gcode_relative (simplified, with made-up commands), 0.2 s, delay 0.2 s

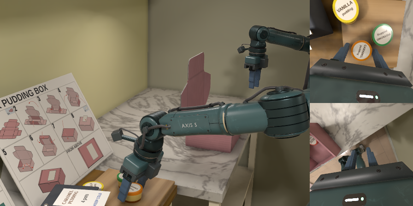R 355 -354 159, 1 0 -100, -34 -94 -1, 30. L 554 422 35, 34 -9 -93, -23 -97 1, 69. Base. Camera 176 1263 549, 34 -90 -29, -93 -36 1

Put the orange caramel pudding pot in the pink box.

T2 G91 G1 X0.0 Y0.0 Z0.0 A0.0 B0.0 C0.0 S63.0
